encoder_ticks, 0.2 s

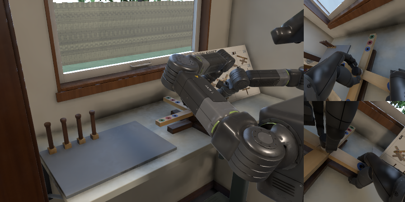R joints 99 45 -90 110 62 -65 69, 539 -118 900, -2 18 -98, 99 10 0, 30, tips 15 23 124, 20 68 125, 4 68 125, -12 68 121, -27 65 109. L joints 118 0 -99 78 82 -107 123, 529 -13 981, 0 0 -100, -62 -79 0, 33, tips 15 -22 124, 24 -71 125, 6 -70 125, -10 -40 66, -21 -39 60. Torso joints 207. Base. Camera -246 672 1406, 79 -48 -37, -52 -85 -1
3171,2564,1025,3304,2749,1308,2834,30,15,23,124,20,68,125,4,68,125,-12,68,121,-27,65,109,3388,2050,919,2934,2976,826,3453,33,15,-22,124,24,-71,125,6,-70,125,-10,-40,66,-21,-39,60,207,0,0,2048

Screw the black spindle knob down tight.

3174,2563,1021,3304,2748,1310,2836,15,17,57,112,20,47,117,5,59,121,-12,65,120,-27,65,109,3386,1970,880,2771,3084,738,3625,27,15,-25,124,24,-67,125,6,-65,125,-10,-40,66,-21,-39,60,207,0,0,2048
